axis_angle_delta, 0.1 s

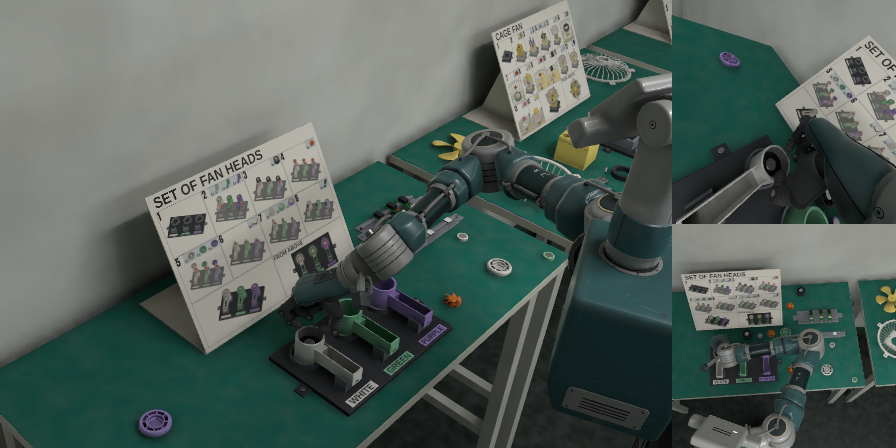R 512 -67 63, 5 1 -100, 98 17 5, 18, tips 17 23 106, 17 67 107, 6 44 74, -10 40 65, -22 39 59. Base. Camera 150 927 1035, 26 -78 -57, -93 -36 7

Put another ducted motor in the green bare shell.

position: 0.8 -2.5 0.9; rotation: -0.16 0.99 0.01 0.4; gripper: 1.1; thumb: 0.1 0.4 0.0; index: 0.1 -0.3 -0.1; middle: 0.0 -0.1 -0.2; ring: 0.0 0.0 -0.1; little: 0.1 0.0 -0.1
base: 0.0 0.0 0.0
